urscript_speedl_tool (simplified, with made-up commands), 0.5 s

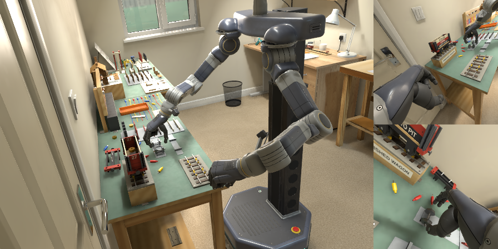R -212 655 1198, 0 100 0, -95 0 -30, 57, tips 15 11 124, 24 83 125, 6 83 125, -10 40 66, -22 39 60. L 44 578 752, -15 92 37, 94 25 -22, 18, tips 15 -24 124, 15 -69 125, 6 -43 74, -10 -40 66, -22 -39 60. Base. Camera 719, -5 43 90, 99 11 0

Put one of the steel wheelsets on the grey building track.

right: speedl(in_tool([-0.006, -0.002, 0.051, 0.00, 0.02, 0.02]), a=5)
right: rq_move(103)
right: set_thumb([0.000, 0.000, 0.000])
right: set_index([0.000, 0.000, 0.000])
right: set_middle([0.000, 0.000, 0.000])
right: set_ring([0.000, 0.000, 0.000])
right: set_little([0.000, 0.000, 0.000])
left: speedl(in_tool([0.000, 0.000, 0.000, 0.00, 0.00, 0.00]), a=5)
left: rq_move(208)
left: set_thumb([0.000, 0.000, 0.000])
left: set_index([0.000, 0.000, 0.000])
left: set_middle([0.000, 0.000, 0.000])
left: set_ring([0.000, 0.000, 0.000])
left: set_little([0.000, 0.000, 0.000])
set_base([0.000, 0.000, 0.000])
